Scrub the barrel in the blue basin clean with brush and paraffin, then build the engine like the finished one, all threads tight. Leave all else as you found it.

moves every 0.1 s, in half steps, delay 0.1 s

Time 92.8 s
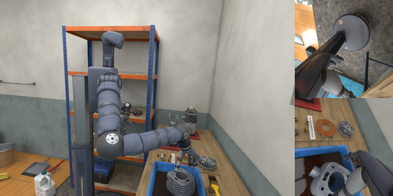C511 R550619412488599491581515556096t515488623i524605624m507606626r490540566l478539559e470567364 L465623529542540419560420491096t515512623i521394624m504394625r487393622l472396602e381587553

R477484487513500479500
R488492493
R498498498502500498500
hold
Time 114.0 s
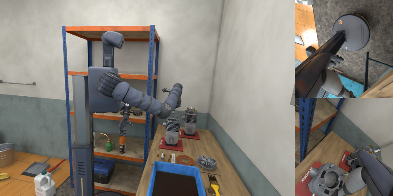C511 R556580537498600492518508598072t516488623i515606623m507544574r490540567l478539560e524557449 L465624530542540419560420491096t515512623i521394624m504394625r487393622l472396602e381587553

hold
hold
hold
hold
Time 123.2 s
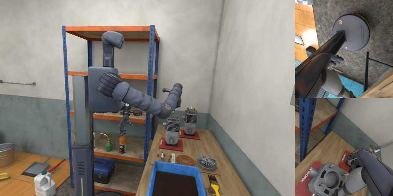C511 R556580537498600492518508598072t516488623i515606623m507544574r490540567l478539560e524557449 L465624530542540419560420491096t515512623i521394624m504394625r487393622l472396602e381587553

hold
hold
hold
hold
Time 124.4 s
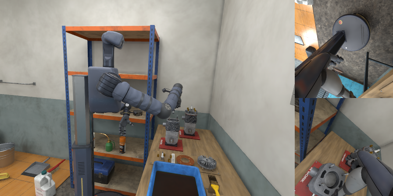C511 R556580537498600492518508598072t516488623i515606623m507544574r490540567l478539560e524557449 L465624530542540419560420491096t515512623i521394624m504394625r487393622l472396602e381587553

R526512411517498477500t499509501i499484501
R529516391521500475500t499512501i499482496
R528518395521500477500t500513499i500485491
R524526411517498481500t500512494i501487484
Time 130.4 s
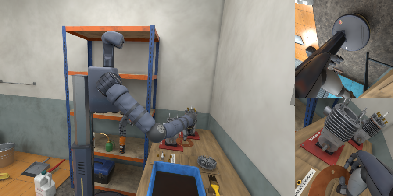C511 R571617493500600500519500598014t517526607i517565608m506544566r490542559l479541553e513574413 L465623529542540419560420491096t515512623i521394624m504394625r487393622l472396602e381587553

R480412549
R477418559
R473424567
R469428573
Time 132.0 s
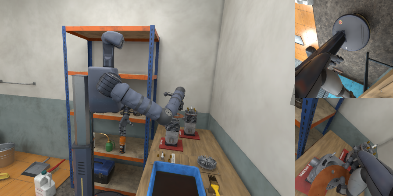C511 R559583530502600498517502598013t517526607i517565608m506544566r490542559l479541553e524561438 L465623529542541419560420491096t515512623i521394624m504394625r487393622l472396602e381587553

R495502574498498494500
R496504556500498494500e502476544
R499516532e507478518
R500522510e504492502
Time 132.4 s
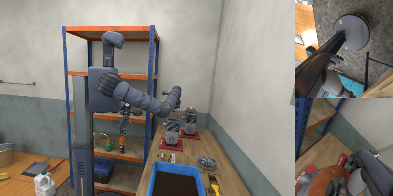C511 R559584544505600496516503599013t517526607i517565608m506544566r490542559l479541553e524556452 L465624530542540419560420492096t515512623i521394624m504394625r487393622l472396602e381587553

R500516500500500500500
hold
hold
hold
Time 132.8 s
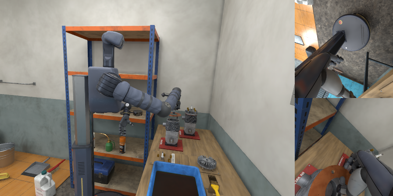C511 R559587546506600496516503599013t517526607i517565608m506544566r490542559l479541553e524555452 L465624530542540419560420491096t515512623i521394624m504394625r487393622l472396602e381587553

hold
hold
R500498498
hold
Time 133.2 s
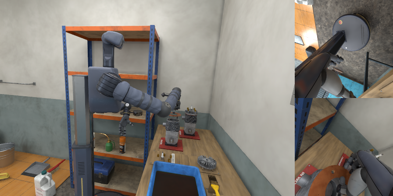C511 R559587546506600496516503599013t517526607i517565608m506544566r490542559l479541553e524555452 L465624530542540419560420491096t515512623i521394624m504394625r487393622l472396602e381587553

hold
hold
R500506498
R500512498502502500500
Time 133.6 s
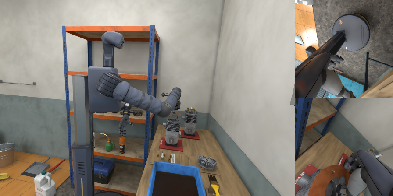C511 R559587546506600497516503599013t517526607i517565608m506544566r490542559l479541553e524555452 L465624530542540419560420491096t515512623i521394624m504394625r487393622l472396602e381587553

R500514498
R500514500
R500510500
hold
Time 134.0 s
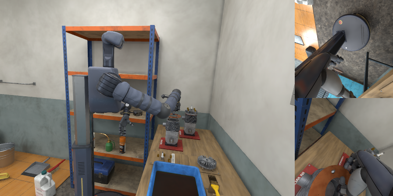C511 R559590545506600497517502599013t517526607i517565608m506544566r490542559l479541553e524557451 L465623530542540419560420491096t515512623i521394624m504394625r487393622l472396602e381587553

hold
hold
R500514500
R498528500
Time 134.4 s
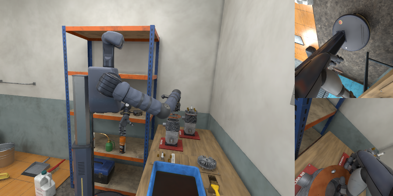C511 R559591545506600498517501599013t517526607i517565608m506544566r490542559l479541553e523557451 L465623530542540419560420491096t515512623i521394624m504394625r487393622l472396602e381587553

R498534500498498500500
R500530500
R500518500
hold
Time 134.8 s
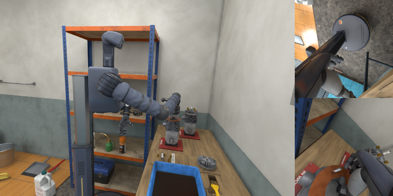C511 R559598546506600497516502599013t517526607i517565608m506544566r490542559l479541553e522560452 L465624530542540419560420491096t515512623i521394624m504394625r487393622l472396602e381587553

hold
R498500500t500502498i501497498m500500501r500500501l500500501
Rt500501499i500499499m500500501r500500501l500500501
Rt500499500i500501500m500500499r500500499l500500499
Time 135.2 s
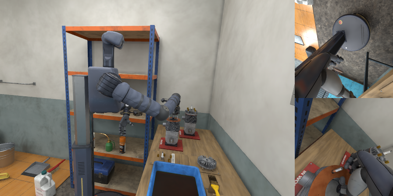C511 R559598546506600497516502599014t517526607i518565608m506544567r490542559l478541554e522560452 L465624530542540419560420491096t515512623i521394624m504394625r487393622l472396602e381587553

Rt500497500i500502501m500500499r500500499l500500499
Rt499496500i499504500
R500498498t499495500i499505500
Rt498493499i499508499m500499504r500499503l501499502
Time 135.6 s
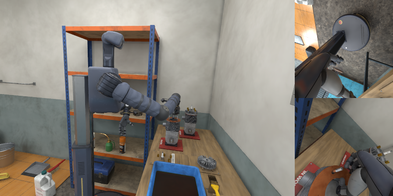C511 R559598546506600497516502599019t517523607i517568608m506544566r490542558l478541553e522560452 L465624530542540419560420491096t515512623i521394624m504394625r487393622l472396602e381587553

Rt500496499m500500505r500499505l501499504
Rt501499499i500503500m500500506
Rt501501500m500500504r500500504l500500503
Rr500500502
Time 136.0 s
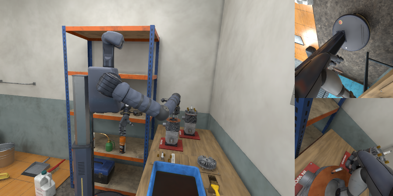C511 R559598545506600497516502599026t516518606i516575608m506544572r490541563l479539557e522560452 L465624530542540419560420491096t515512623i521394624m504394625r487393622l472396602e381587553

Rm500500502r500500502l500500502
Rm500500501
hold
R500496500
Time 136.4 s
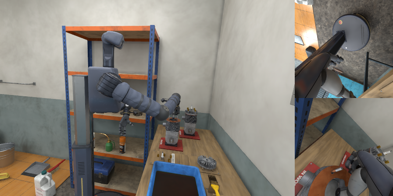C511 R559598545506600497516502599025t517519607i517575608m506544574r490541565l478539559e522560452 L465624530542540419560420491096t515512623i521394624m504394625r487393622l472396602e381587553

R500476500
R500454500
R498442496
R497440488
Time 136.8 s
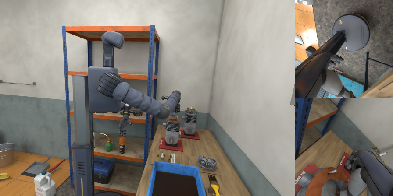C511 R559591545506600497516502599025t517519607i517575608m506544574r490541566l478539559e523558452 L465624530542540419560420491096t515512623i521394624m504394625r487393622l472396602e381587553

R497432478
R495432472
R495456482
hold
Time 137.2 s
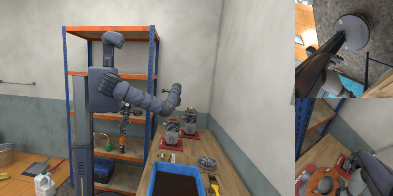C511 R558577541506600497516502599025t517519607i517575608m506544574r490541566l478539559e526553448 L465623530542540419560420491096t515512623i521394624m504394625r487393622l472396602e381587553

R500500500
hold
hold
hold
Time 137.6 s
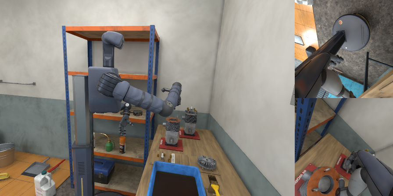C511 R558577541506600497516502599025t517519607i517575608m506544574r490541566l478539559e526553448 L465624530542540419560420492096t515512623i521394624m504394625r487393622l472396602e381587553

Rt500499501i499502501m500500501
Rt500491510i499515506m499504513r500500504l501499502
Rt500474514i501535506m498525534r498509529l501498514
Rt500459506i503544499m498564537r496543548l497520540
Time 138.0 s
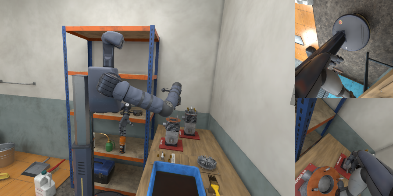C511 R558577540506600497516502599037t517513614i515585613m506545583r490540569l479539561e526553448 L465623530542540419560420491096t515512623i521394624m504394625r487393622l472396602e381587553

Rt497456491i505537493m499577519r496578536l492562539
Rt496471486i504520493m500555500r496577508l488583508
Rt499486489m500525493r502547490l493560487
Rt501495495m500510495r502519491l500524484
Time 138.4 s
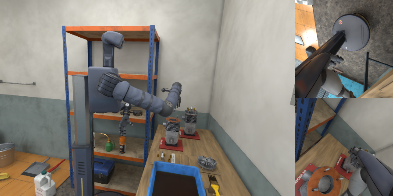C511 R558577540506600497516502599096t514466609i520628608m504623612r485620611l469610598e526553448 L465623530542540419560420491096t515512623i521394624m504394625r487393622l472396602e381587553

Rt501499498r502506496l501509490
R511500480504506496500t500505505i500496504m500497504r501496504l502500500
R532504443512518489500m500496504
R546508414517524487500t500504504i500495504m500495504r500495504
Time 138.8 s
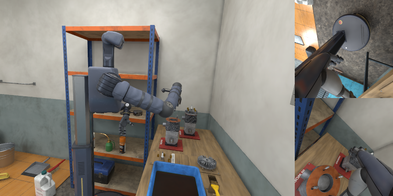C511 R560577538508600499519500598096t515466609i521627610m504627611r488627608l470622587e526554446 L465624530542540419560420492096t515512623i521394624m504394625r487393622l472396602e381587553

R550508406517526487500i500499501m500499500
R550508410517526485500t500502501i500498501m500499500
R546508416515526485500t500500501m500499501
R545512422514526489500t500501500m500500501e475522423
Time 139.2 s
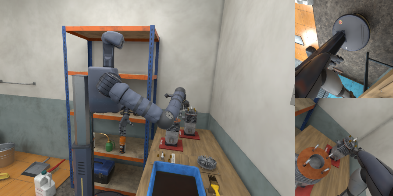C511 R571579518520598510538483591096t515469612i521624612m504624613r487624610l471620590e524562426 L465623529542540419560420491096t515512623i521394624m504394625r487393622l472396602e381587553

R543520426512524491500t500503502i500497502m500499501
R541528428510524496500t500500499i500501500m500500499
R541536434508524498500t500502501i501500500m500499500
R539542440504522502500t500505503i500498501m500498501
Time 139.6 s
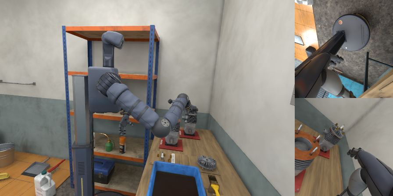C511 R581583502527595514553473580096t515470612i521623613m504624613r487624610l471620590e518567411 L465623529542540419560420491096t515512623i521394624m504394625r487393622l472396602e381587553

R536552446500522506500t500507505i500496502
R536560450498522508500t500506503m500498501
R534566457499522512500t500495497i500502499m500501500
R532568459499522514500
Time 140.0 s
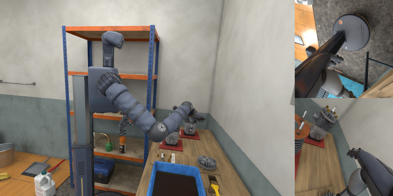C511 R589595490524597510567476570096t515477616i521619615m504622614r487624610l471620590e513571406 L465624530542540419560420491096t515512623i521394624m504394625r487393622l472396602e381587553

R530568461497520514500
R530568461497520514500t500498499
R530566461497520512500
R530566461497520512500
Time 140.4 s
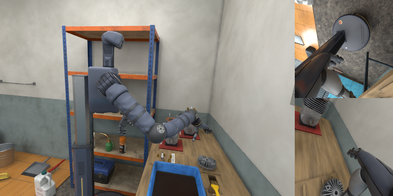C511 R595609482515599506578484560096t515470613i521622613m504623614r487624610l471620590e512573408 L465623530542540419560420491096t515512623i521394624m504394625r487393622l472396602e381587553

R530568461497520514500
R530568459497520514500
R530566461497520514500
R523550469496516510500
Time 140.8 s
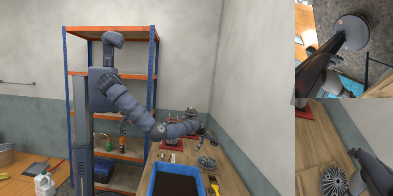C511 R602626472503600501589496546096t515470613i521622613m504623614r487624610l471620590e513574413 L465623530542540419560420491096t515512623i521394624m504394625r487393622l472396602e381587553

R509524486
hold
hold
hold
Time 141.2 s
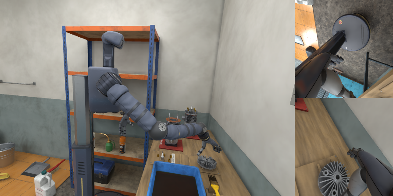C511 R604631469500600500591500542096t515470613i521622613m504623614r487624610l471620590e514573417 L465623530542540419560420491096t515512623i521394624m504394625r487393622l472396602e381587553

hold
R502522500
R502542498
R500546498
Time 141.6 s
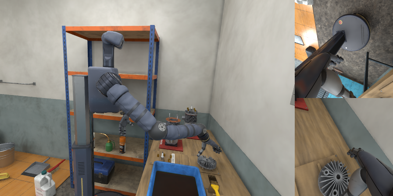C511 R604634469500600500591500542096t515470613i521622613m504623614r487624610l471620590e514574417 L465623530542540419560420491096t515512623i521394624m504394625r487393622l472396602e381587553

R500538498
R500532500
R500528500
R500524500
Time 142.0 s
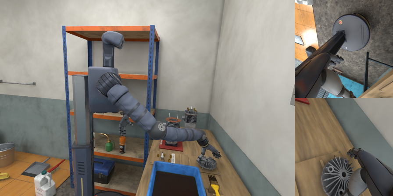C511 R604642468500600500591500542096t515470613i521622613m504623614r487624610l471620590e514575421 L465623530542540419560420491096t515512623i521394624m504394625r487393622l472396602e381587553

R500520500
R500512500
hold
hold
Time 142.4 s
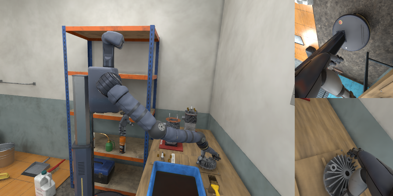C511 R604646468500600500591500542096t515470613i521622613m504623614r487624610l471620590e514575424 L465624530542540419560420491096t515512623i521394624m504394625r487393622l472396602e381587553

Rt500504503i500497503m500496503r500496503l501496504
Rt500505503i500496503r500495504l501495505
Ri500495504m500496504r500495504l501495505
Ri500494504m500496503r500495503l500495504
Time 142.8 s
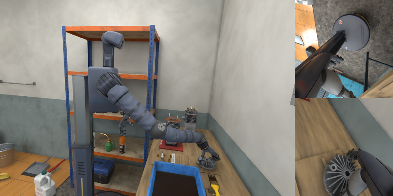C511 R604646469500600500591500542096t515473615i521620615m504620617r487621613l472617593e514575424 L465623530542540419560420491096t515512623i521394624m504394625r487393622l472396602e381587553

Rt500498499m500495504r500495503l500495504
Rt500496497i500494503m500494503r500495503l500495504
Ri500499500m500495503r500496503l500495504
Rm500495503r500496503l500496503
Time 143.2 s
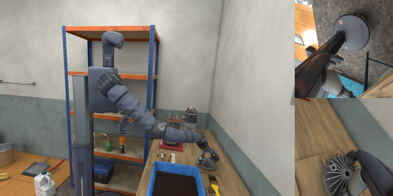C511 R604646469500600500591500542096t515473614i521615619m504614621r488615617l472610598e514575424 L465624530542540419560420491096t515512623i521394624m504394625r487393622l472396602e381587553

Rt500498499m500495503r500496503l500493504
Ri500501500m500499500r500496502l500499501
Rt500512507i500492503m500495500
Rt501529512i500483505m500489501
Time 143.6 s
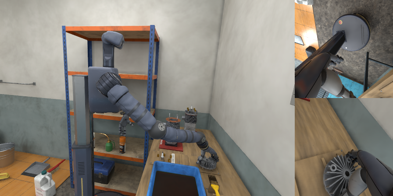C511 R604646469500600500591500542096t515470612i521615619m504611623r488610620l472604602e514575424 L465624530542540419560420491096t515512623i521394624m504394625r487393622l472396602e381587553

Rt503541512i499477505m500486501
Rt503538510m500485502
Rt502539506i499475506m500480503r500496501l500497502
Rt500538505m500479503
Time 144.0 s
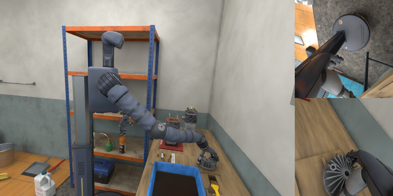C511 R604646468500600500591500542096t517481620i521610620m504610623r488609620l472606601e514575424 L465623529542540419560420491096t515512623i521394624m504394625r487393622l472396602e381587553

Rt499538505i500474506m501479503r500496501
Rt497536504i500472506m501478502r500495502
hold
R500500500t495534504r501494502
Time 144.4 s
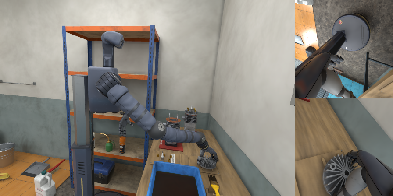C511 R604646468501600501591499542096t519484621i521611620m504611624r487608621l472603603e514575423 L465623529542540419560420491096t515512623i521394624m504394625r487393622l472396602e381587553

R500486500t494534504r501492502
R500468500
R494446504t493534504i499470506m502476502
R484432511e498494464
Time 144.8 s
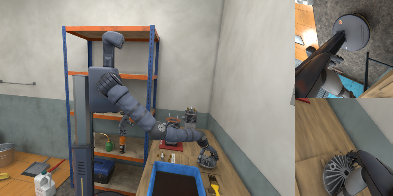C511 R604643469500600500591500542096t518483621i521612620m503611624r487608621l472603603e514575422 L465624530542540419560420492096t515512623i521394624m504394625r487393622l472396602e381587553

R471422519t493534504e496494460
R459414526e494496462
R453412530t493533504r501491502
R453412530
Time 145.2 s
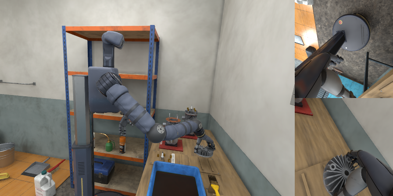C511 R598627472500600500591500542096t516483621i522611620m504612624r487608621l472603603e512575413 L465623529542540419560420491096t515512623i521394624m504394625r487393622l472396602e381587553

R453412530
R451414532t494532504i499470506m502475502
R449418536
R448424538t494531504i498469506r501490503
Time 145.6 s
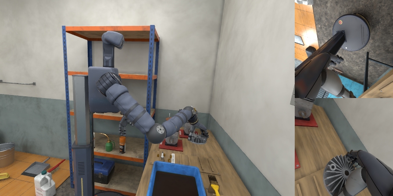C511 R586607480501600500591499542096t515483621i522611620m504612624r488609621l472603603e512574409 L465624530542540419560420491096t515512623i521394624m504394625r487393622l472396602e381587553

R444430542
R438434547
R434440551t495531504r501489503
R430446553
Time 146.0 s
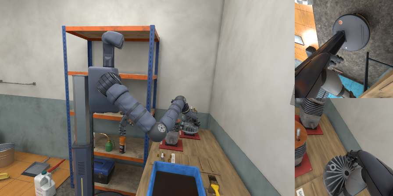C511 R573593489501600500591499541096t514482621i522611620m504611624r488608621l472603603e513573412 L465624529542540419560420491096t515512623i521394624m504394625r487393622l472396602e381587553

R428450555e516494537
R428452555t496531504r501488503
R428454555
R434456553
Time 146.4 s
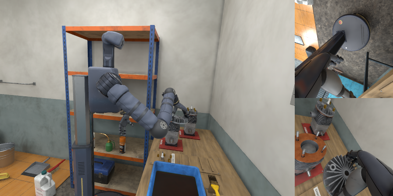C511 R558583500501600500591499541096t515482621i522611620m504611624r488608621l472603603e516572420 L465624530542540419560420491096t515512623i521394624m504394625r487393622l472396602e381587553

R459472534t497531504i498469506m501475502
R484490511
hold
hold
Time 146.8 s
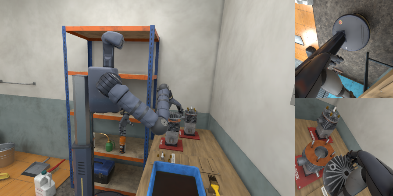C511 R550578506501600500591499542096t516482621i522611621m504611624r488608621l472603603e517572427 L465624530542540419560420492096t515512623i521394624m504394625r487393622l472396602e381587553

hold
hold
R498496502
R498496502
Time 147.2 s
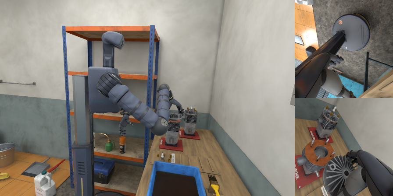C511 R550578506500600500591500542096t516482621i522611621m504611624r488608622l472603603e517572427 L465624530542540419560420491096t515512623i521394624m504394625r487393622l472396602e381587553

hold
hold
R506496536e515480521
R513498572500498500500e534454539
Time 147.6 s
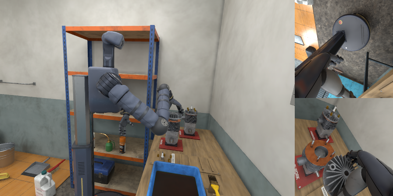C511 R551578507500600500591500541096t516482621i522611621m504611624r488608622l472603603e517572427 L465623529542540419560420491096t515512623i521394624m504394625r487393622l472396602e381587553

R518498587502496500500e534448547
R520498585e518466557
R517498581502498498500e505478566
R513500574502498498500e499484562
